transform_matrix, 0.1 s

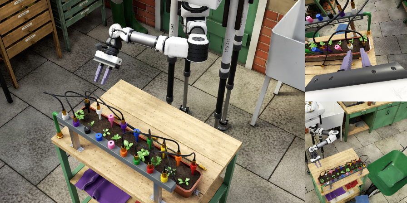R 728 -244 1053, 74 -5 -68, -7 -100 0, 25. Base. Camera 1743 503 2199, -63 -30 -72, -43 90 -1
matrix: 0.674 -0.073 0.735 0.728 -0.050 -0.997 -0.053 -0.244 0.737 -0.001 -0.676 1.053; gripper: 0.025
base: 0.000 0.000 0.000

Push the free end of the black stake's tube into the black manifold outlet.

matrix: 0.766 -0.262 0.587 0.704 -0.205 -0.965 -0.163 -0.208 0.609 0.005 -0.793 1.083
